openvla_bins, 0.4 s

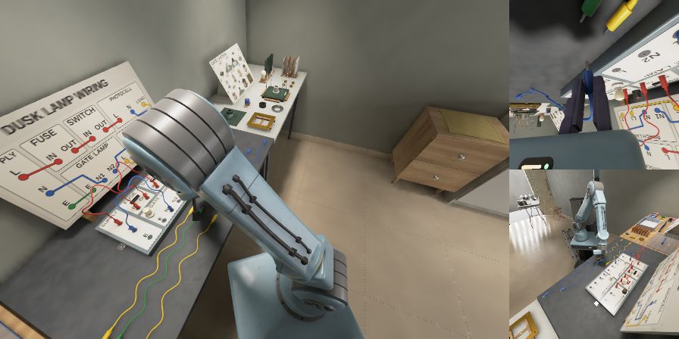R -228 92 703, -19 27 94, -90 34 -28, 12. Base. Camera 677, 0 -65 -76

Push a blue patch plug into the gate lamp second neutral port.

121 127 124 139 117 126 2 128 128 128
